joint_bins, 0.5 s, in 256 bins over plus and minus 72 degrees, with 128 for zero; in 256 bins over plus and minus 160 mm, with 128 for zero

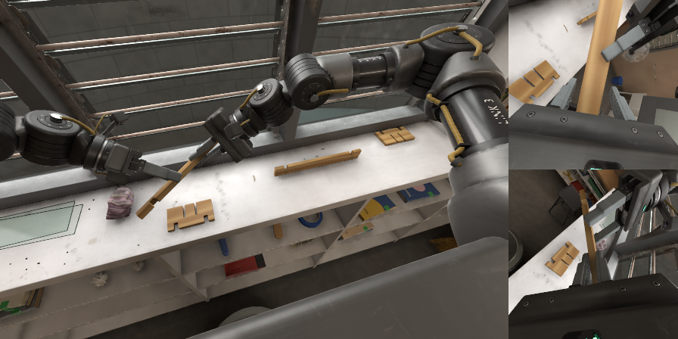R joints 97 33 -102 115 -24 9 -156, 476 18 244, -1 83 -55, 46 50 74, 12. L joints 98 45 -101 117 -33 24 -51, 449 81 235, -14 -78 -61, -64 -39 66, 60. Torso joints 923. Base. Camera 124 -20 613, 61 -17 -78, -27 -96 0

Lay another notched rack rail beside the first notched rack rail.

127 134 127 130 127 130 130 0 134 137 129 126 123 139 121 140 128 128 128 128
